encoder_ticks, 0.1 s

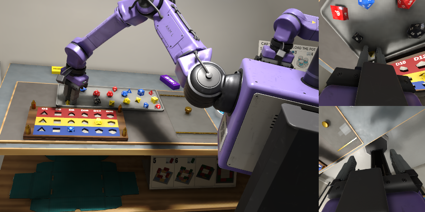R joints 120 19 86 108 86 105 -126, 357 19 1114, 0 0 -100, 0 -100 0, 94. L joints 130 35 -50 86 44 -41 -92, 327 694 882, 5 13 -99, -37 -92 -14, 22. Torso joints 770. Base. Camera -661 319 1519, 86 3 -50, 15 -97 19
3417,2268,3022,3282,3026,3243,616,94,3532,2441,1481,3029,2547,1586,997,22,770,0,0,2048

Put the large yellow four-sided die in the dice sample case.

3417,2268,3022,3282,3026,3243,615,94,3532,2441,1481,3028,2547,1586,998,17,770,0,0,2048
